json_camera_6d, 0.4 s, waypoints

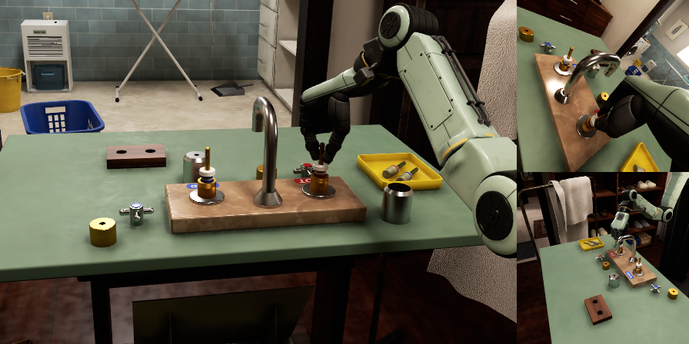R 113 -35 1051, -4 92 40, -75 -29 59, 0, tips 20 44 148, 22 67 150, 8 54 75, -13 51 67. Base. Camera 1278, 4 -92 -39
{"arm": {"position": [0.113, -0.035, 1.051], "rotation": [-0.660, 0.277, -0.698, -0.750, -0.291, 0.593], "gripper": 0.000, "thumb": [0.020, 0.044, 0.148], "index": [0.022, 0.067, 0.150], "middle": [0.008, 0.054, 0.075], "ring": [-0.013, 0.051, 0.067]}, "base": [0.000, 0.000, 0.000]}

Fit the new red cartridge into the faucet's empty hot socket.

{"arm": {"position": [0.113, -0.033, 1.052], "rotation": [-0.660, 0.279, -0.698, -0.750, -0.292, 0.593], "gripper": 0.000, "thumb": [0.020, 0.042, 0.148], "index": [0.022, 0.069, 0.150], "middle": [0.008, 0.054, 0.075], "ring": [-0.013, 0.051, 0.068]}, "base": [0.000, 0.000, 0.000]}
